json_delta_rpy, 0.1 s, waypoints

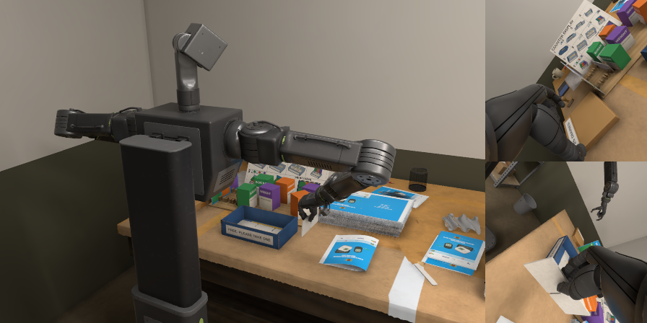R 333 -250 981, 33 10 -94, 2 99 12, 0, tips 12 34 104, 19 45 105, 5 46 105, -9 36 47, -18 35 43. L 407 399 1043, 16 15 -98, -99 8 -15, 45, tips 13 0 102, 12 -78 102, 5 -36 63, -9 -34 56, -18 -33 50. Base. Camera -956 -789 1672, 81 49 -33, 51 -86 -3

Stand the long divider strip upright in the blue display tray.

{"right": {"position": {"x": 0.0, "y": 0.1, "z": -0.1}, "rotation": {"roll": 0.2, "pitch": -0.1, "yaw": -0.5}, "thumb": {"thumb_x": 0.5, "thumb_y": 9.9, "thumb_z": -3.3}, "index": {"index_x": -1.2, "index_y": -5.6, "index_z": -1.2}, "middle": {"middle_x": 0.0, "middle_y": -4.3, "middle_z": -2.4}, "ring": {"ring_x": -0.1, "ring_y": 0.3, "ring_z": -0.1}, "little": {"little_x": 0.5, "little_y": -0.5, "little_z": 0.4}}, "left": {"position": {"x": 21.6, "y": -93.7, "z": -29.4}, "rotation": {"roll": 0.6, "pitch": -1.0, "yaw": -0.2}, "grip": 0.48, "thumb": {"thumb_x": -1.0, "thumb_y": -0.9, "thumb_z": -1.6}, "index": {"index_x": 0.1, "index_y": -0.3, "index_z": -1.2}, "middle": {"middle_x": 1.0, "middle_y": 0.0, "middle_z": 0.0}, "ring": {"ring_x": 1.0, "ring_y": 0.0, "ring_z": 0.0}, "little": {"little_x": 0.2, "little_y": 0.0, "little_z": -0.1}}, "base": {"forward": -0.4, "left": -0.1, "turn_left": 0.0}}
